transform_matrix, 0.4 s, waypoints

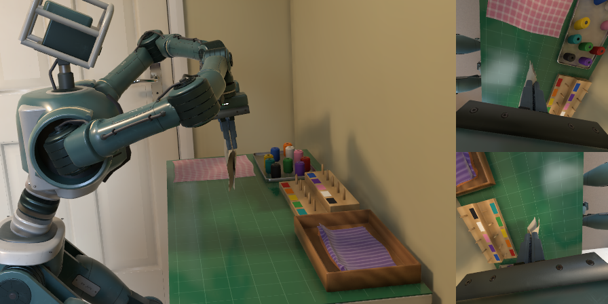R 419 -65 189, 10 -1 -99, -99 3 -10, 2. L 428 149 188, 10 0 -100, 99 -3 10, 2. Base. Camera 236 -1634 582, 11 96 -25, 99 -12 -6
right matrix: -0.031 -0.994 0.105 0.419 -1.000 0.030 -0.006 -0.065 0.003 -0.105 -0.994 0.189; gripper: 0.002
left matrix: 0.031 0.995 0.100 0.428 1.000 -0.031 -0.002 0.149 0.001 0.100 -0.995 0.188; gripper: 0.002
base: 0.000 0.000 0.000

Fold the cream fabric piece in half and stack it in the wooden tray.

right matrix: -0.031 -0.994 0.105 0.419 -1.000 0.030 -0.005 -0.065 0.002 -0.105 -0.994 0.189; gripper: 0.000
left matrix: 0.031 0.994 0.101 0.428 1.000 -0.031 0.000 0.148 0.003 0.100 -0.995 0.188; gripper: 0.000
base: 0.000 -0.031 0.000
